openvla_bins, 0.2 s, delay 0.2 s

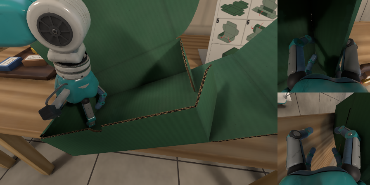R 145 31 270, -83 36 43, -32 -93 16, 75, tips 0 -44 124, 44 0 123, 0 44 123, -44 0 123. L -141 49 344, -14 72 68, -79 34 -52, 55, tips 0 31 122, 36 0 122, 0 -37 122, -31 0 122. Base. Head 7 42. Camera 1049, 0 -74 -67

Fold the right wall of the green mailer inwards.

150 139 130 131 113 145 151 128 128 128 128 128 128 128 128 128 128 128 128 129 129 129 129 127 128 125 128 133 129 127 128 128 128 128 129 123 128 129 128 128 128 128 128
